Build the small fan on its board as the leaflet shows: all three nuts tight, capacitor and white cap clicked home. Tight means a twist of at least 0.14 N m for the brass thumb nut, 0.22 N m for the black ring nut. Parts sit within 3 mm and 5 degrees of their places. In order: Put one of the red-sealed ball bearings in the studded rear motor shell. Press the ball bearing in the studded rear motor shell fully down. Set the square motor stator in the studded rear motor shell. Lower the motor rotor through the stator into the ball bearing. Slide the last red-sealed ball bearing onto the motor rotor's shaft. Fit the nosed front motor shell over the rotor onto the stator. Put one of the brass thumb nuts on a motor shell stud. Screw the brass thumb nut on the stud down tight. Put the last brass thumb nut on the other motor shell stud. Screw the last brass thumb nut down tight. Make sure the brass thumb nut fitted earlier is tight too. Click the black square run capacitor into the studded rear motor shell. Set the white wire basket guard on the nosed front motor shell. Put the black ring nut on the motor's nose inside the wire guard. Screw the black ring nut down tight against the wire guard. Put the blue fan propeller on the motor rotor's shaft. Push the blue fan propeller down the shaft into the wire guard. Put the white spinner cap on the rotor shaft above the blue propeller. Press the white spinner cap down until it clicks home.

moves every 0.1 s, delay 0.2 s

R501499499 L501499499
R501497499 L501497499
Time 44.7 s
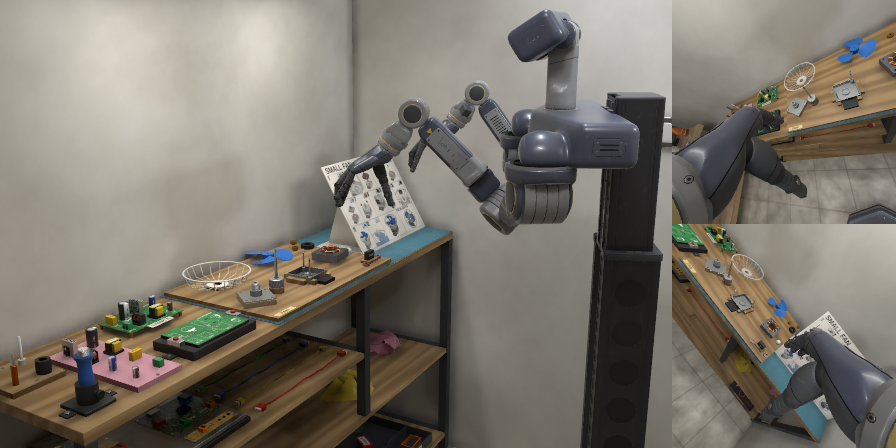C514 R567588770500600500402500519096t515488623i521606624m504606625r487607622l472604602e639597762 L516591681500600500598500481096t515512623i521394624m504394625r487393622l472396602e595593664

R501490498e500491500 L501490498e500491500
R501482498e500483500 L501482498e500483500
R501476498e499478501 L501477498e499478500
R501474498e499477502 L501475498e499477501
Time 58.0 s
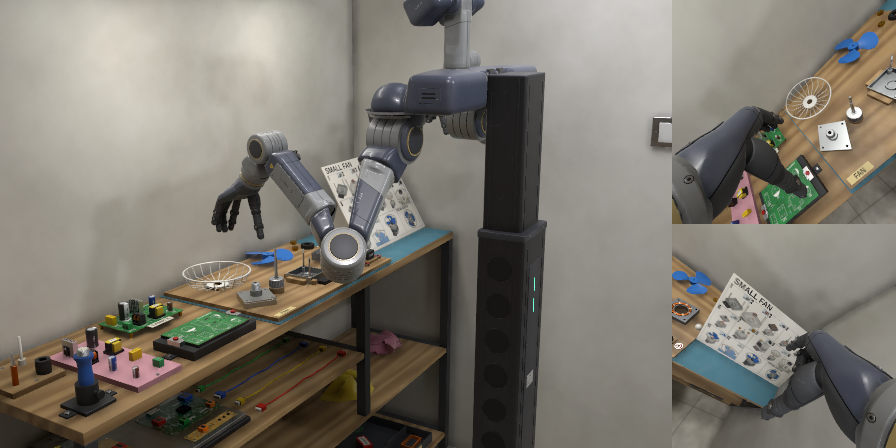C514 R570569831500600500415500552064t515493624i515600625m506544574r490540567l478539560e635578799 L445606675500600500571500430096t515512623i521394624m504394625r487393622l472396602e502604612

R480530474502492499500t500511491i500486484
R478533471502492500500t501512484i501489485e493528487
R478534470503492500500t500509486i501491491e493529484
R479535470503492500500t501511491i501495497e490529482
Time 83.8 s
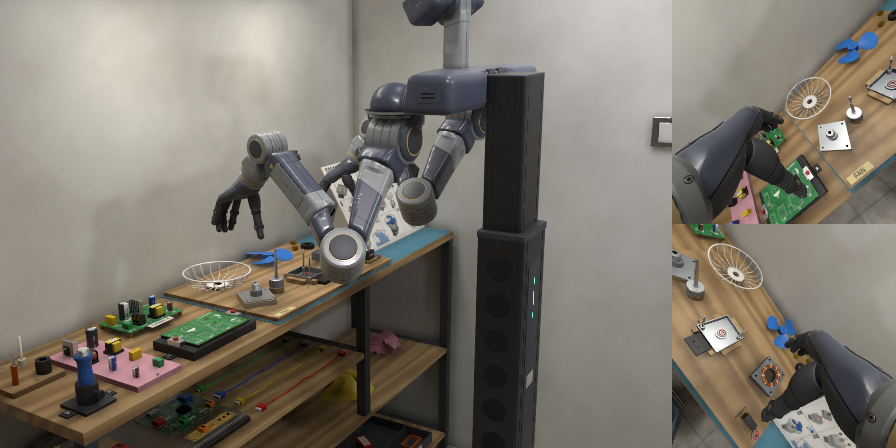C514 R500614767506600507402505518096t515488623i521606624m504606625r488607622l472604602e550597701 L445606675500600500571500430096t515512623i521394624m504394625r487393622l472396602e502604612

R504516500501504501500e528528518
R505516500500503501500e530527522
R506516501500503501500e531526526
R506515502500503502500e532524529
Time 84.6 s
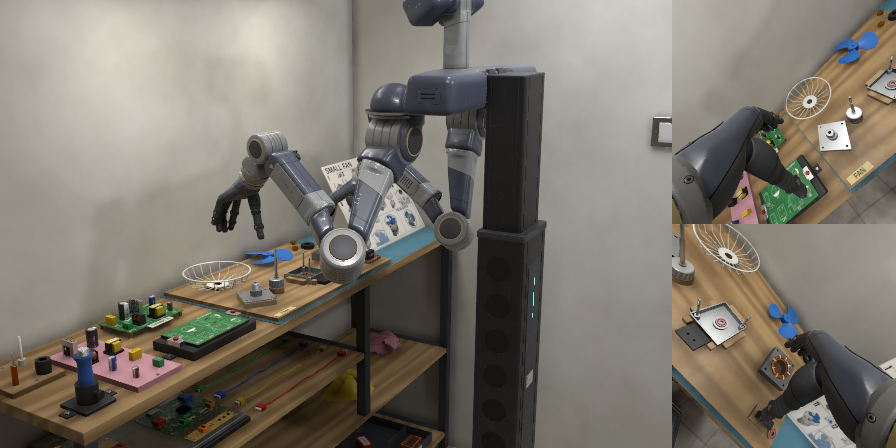C514 R503628767504600508404502528096t515488623i521606624m504606625r488607622l472604602e576621721 L445606675500600500571500430096t515512623i521394624m504394625r487393622l472396602e502604612

R506509506499502502500e527507543
R506507506499502502500
R505505507498502502500
R505503507498502502500e518497542
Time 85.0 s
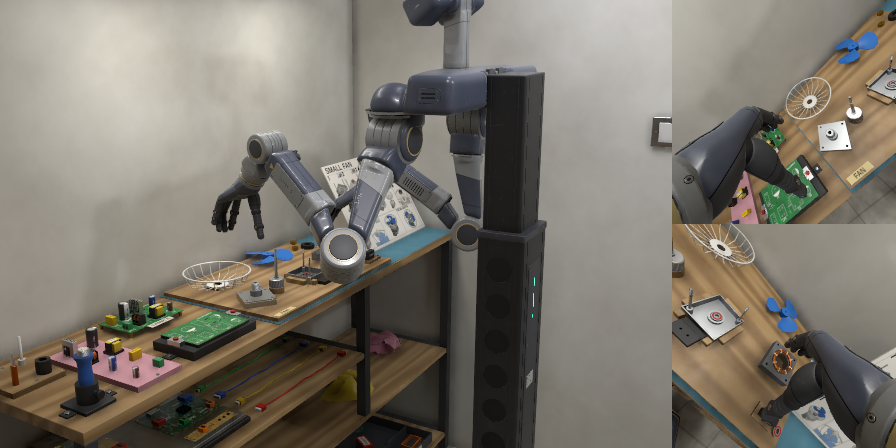C514 R505632769502600508405499532096t515488623i521606624m504606625r488607622l472604602e589626739 L445606675500600500571500430096t515512623i521394624m504394625r487393622l472396602e502604612

R505503507498502502500e517494544
R504501507498502501500e514491543
R503499507498502501500e510488541
R502498507498502501500e508486539
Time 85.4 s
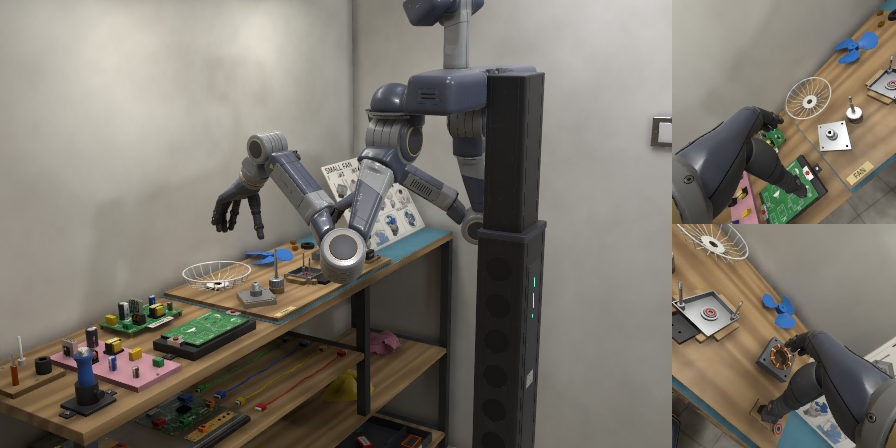C514 R507634772499600505406497535096t515488623i521606624m504606625r488607622l472604602e598625759 L445606675500600500571500430096t515512623i521394624m504394625r487393622l472396602e502604612

R503498506499502501500e507486535
R502497505499502501500e505485532
R501496505498502501500e503485529
R501496504e501486525
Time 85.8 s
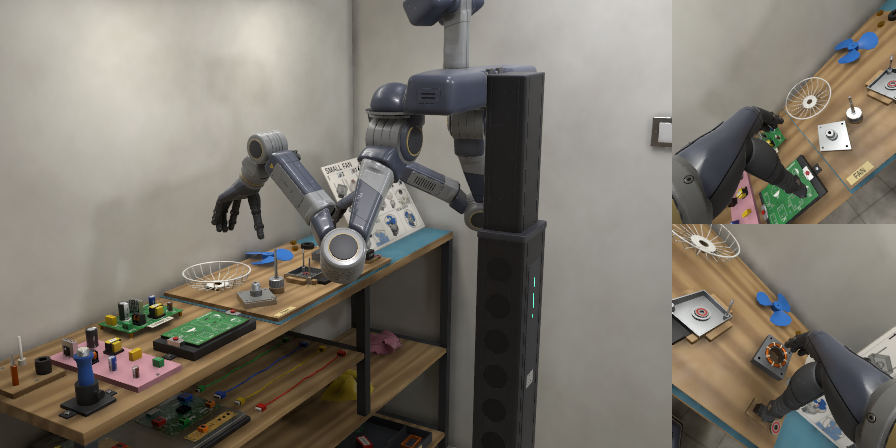C514 R507634775498600503408497538096t515488623i521606624m504606625r488607622l472604602e602619777 L445606675500600500571500430096t515512623i521394624m504394625r487393622l472396602e502604612

R501497504499502500500e500488521
R501497503e500488518
R501497503499501501500e501489515
R501497501e500492511
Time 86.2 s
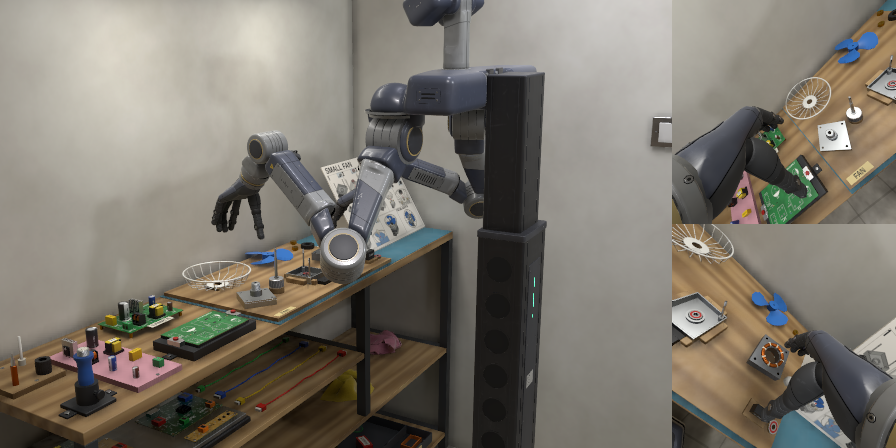C514 R507632777497600501409497541096t515488623i521606624m504606625r488607622l472604602e602613788 L445606675500600500571500430096t515512623i521394624m504394625r487393622l472396602e502604612

R501498501e499495507
Re499497504
hold
hold
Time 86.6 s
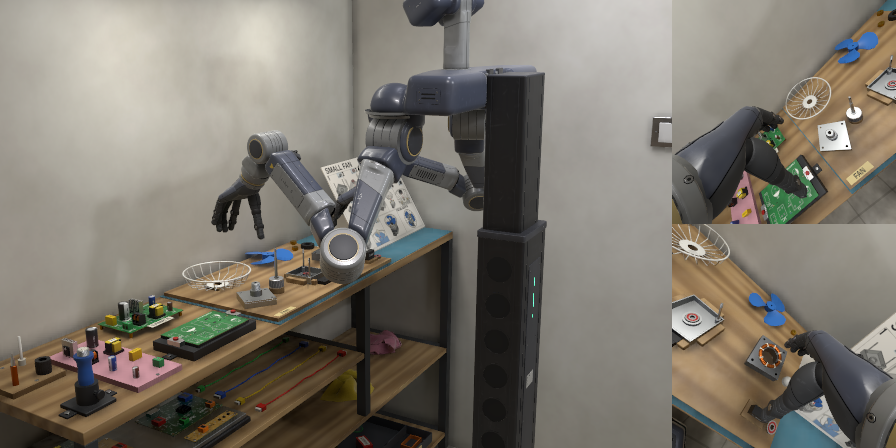C514 R507631778497600500409497541096t515488623i521606624m504606625r488607622l472604602e602609793 L445606675500600500571500430096t515512623i521394624m504394625r487393622l472396602e502604612

hold
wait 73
R492499501500501499500t500503501i500496501m500496500r500496500l500498501
R483500503
R476504504t500503501
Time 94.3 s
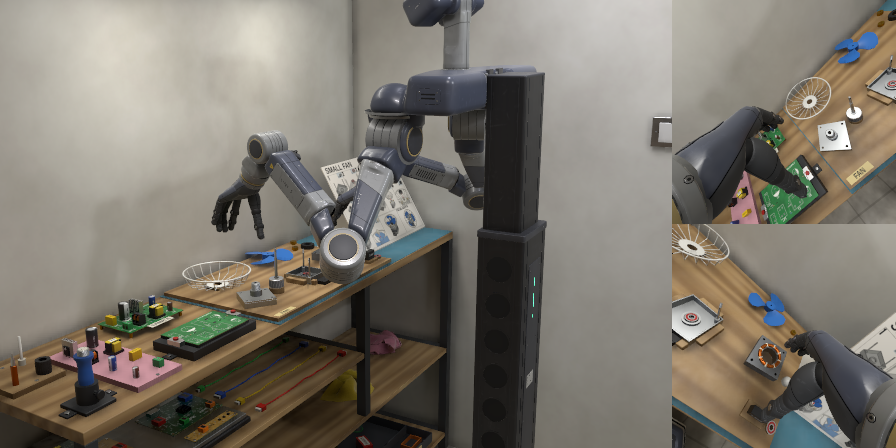C514 R507631778497600500409497541096t515488623i521606624m504606625r488607622l472604602e602609793 L445606675500600500571500430096t515512623i521394624m504394625r487393622l472396602e502604612

R474508506500500499500
R479512505
R486516503500501499500
R493517502e495500499
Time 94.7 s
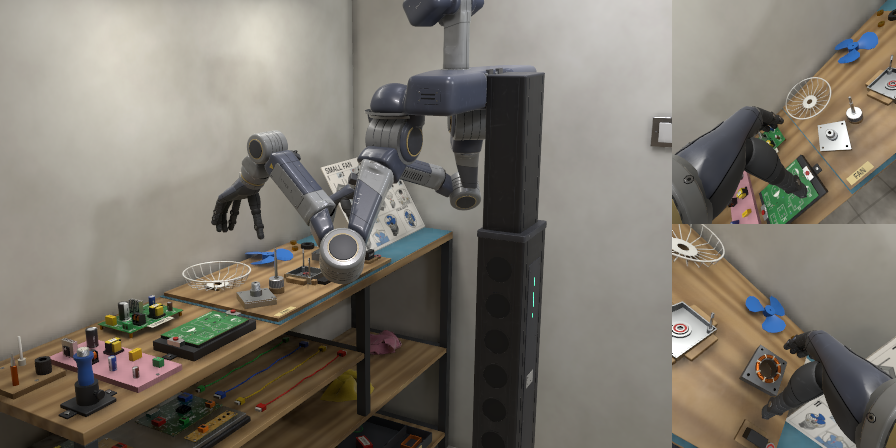C514 R497633780499600500409499542096t515491624i521602625m504602625r488603622l472602603e592609795 L445606675500600500571500430096t515512623i521394624m504394625r487393622l472396602e502604612

R497514500
R499508500
hold
R501500500
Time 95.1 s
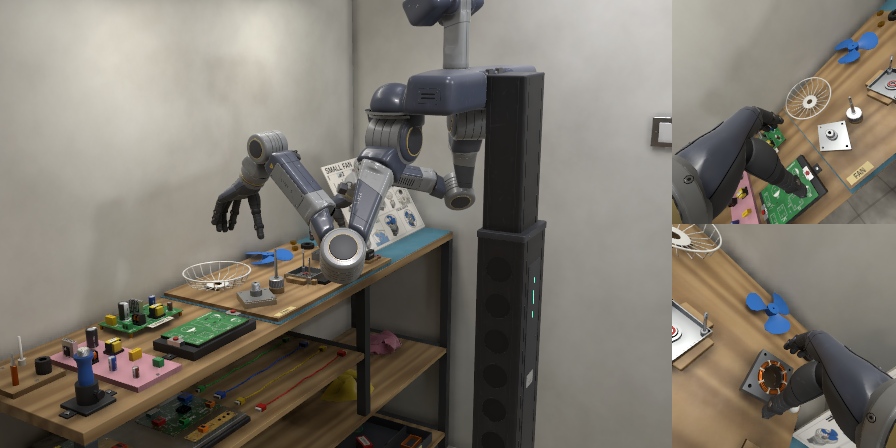C514 R493640781500600500410500543096t515491624i521602625m504602625r488603622l472602603e589609795 L445606675500600500571500430096t515512623i521394624m504394625r487393622l472396602e502604612

hold
hold
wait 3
R501506500501500500500
R502513500
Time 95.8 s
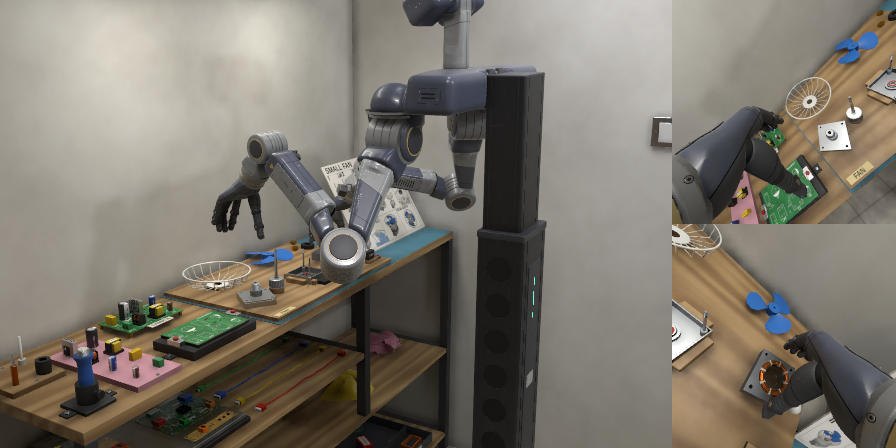C514 R493641781500600500410500543096t515491624i521602625m504602625r488603622l472602603e589610795 L445606675500600500571500430096t515512623i521394624m504394625r487393622l472396602e502604612

R502514500
R501514500500499500500
R501513500
R501511500500500500500
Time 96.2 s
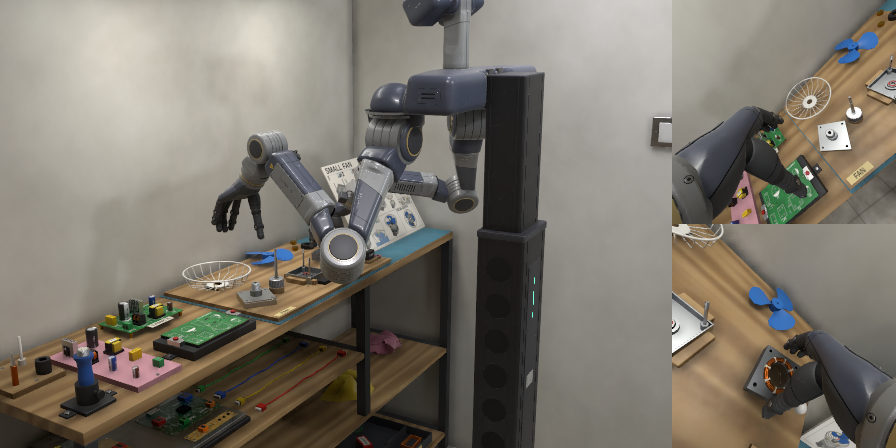C514 R493646781500600500410500543096t515491624i521602625m504602625r488603622l472602603e591611793 L445606675500600500571500430096t515512623i521394624m504394625r487393622l472396602e502604612

R501507500
hold
hold
Rt500504500i500494500m500495500r500496500
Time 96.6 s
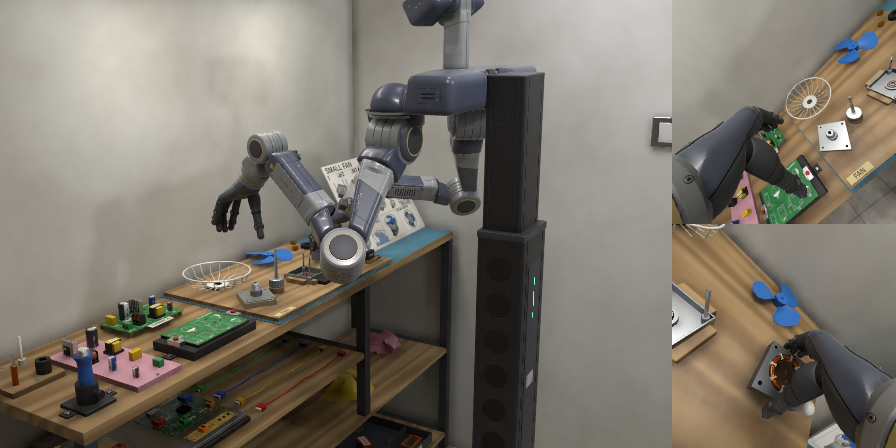C514 R493651781500600500409500542096t515491624i521602625m504602625r488603622l472602603e592612791 L445606675500600500571500430096t515512623i521394624m504394625r487393622l472396602e502604612

Rt500512500i500487500m500487500r500489500l500494503
Rt500511500r500489500
Rt500512501i500494501m500497500r500494500l500492504
Rt501531500i500486501m500495500r500497500
Rt503551494i499476500m500490500r500494500
